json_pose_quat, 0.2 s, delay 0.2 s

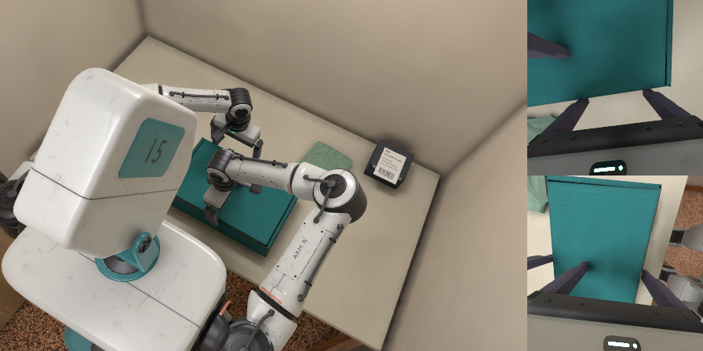R 394 -3 94, 11 0 -99, -99 0 -11, 127. L 562 67 65, 0 0 -100, 0 100 0, 128. Base. Camera -39 -230 1179, 46 14 -88, 48 -87 11
{"right": {"position": [0.394, -0.003, 0.094], "rotation": [0.038, -0.705, 0.707, -0.039], "gripper": 0.127}, "left": {"position": [0.562, 0.067, 0.065], "rotation": [0.002, 0.000, 1.000, 0.000], "gripper": 0.128}, "base": [0.000, 0.000, 0.000]}

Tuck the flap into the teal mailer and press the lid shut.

{"right": {"position": [0.393, -0.003, 0.086], "rotation": [0.031, -0.705, 0.708, -0.032]}, "left": {"position": [0.562, 0.067, 0.064], "rotation": [0.001, 0.002, 1.000, 0.000]}}
